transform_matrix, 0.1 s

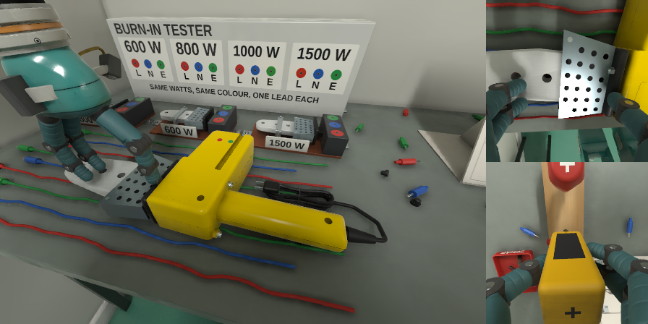R 401 -684 183, 1 4 -100, -2 100 4, 35, tips 0 -25 143, 12 27 145, -12 27 147. L 338 232 71, 1 -10 -100, -1 -100 10, 90, tips 0 54 146, 12 -53 147, -12 -52 147. Base. Head 14 40. Camera 191 18 247, 75 18 -64, 23 -97 0
right matrix: -1.000 -0.019 0.009 0.401 -0.018 0.999 0.042 -0.684 -0.010 0.042 -0.999 0.183; gripper: 0.035; thumb: 0.000 -0.025 0.143; index: 0.012 0.027 0.145; middle: -0.012 0.027 0.147
left matrix: 1.000 -0.015 0.009 0.338 -0.014 -0.995 -0.095 0.232 0.011 0.095 -0.995 0.071; gripper: 0.090; thumb: 0.000 0.054 0.146; index: 0.012 -0.053 0.147; middle: -0.012 -0.052 0.147
base: 0.000 0.000 0.000
head: 0.237 0.697

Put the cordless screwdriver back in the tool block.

right matrix: -1.000 -0.019 0.015 0.402 -0.018 0.999 0.039 -0.683 -0.016 0.039 -0.999 0.177; gripper: 0.020; thumb: 0.000 0.014 0.123; index: 0.012 -0.004 0.133; middle: -0.012 -0.010 0.131
left matrix: 1.000 -0.018 -0.004 0.333 -0.018 -1.000 -0.022 0.236 -0.003 0.022 -1.000 0.055; gripper: 0.076; thumb: 0.000 0.047 0.147; middle: -0.012 -0.053 0.147
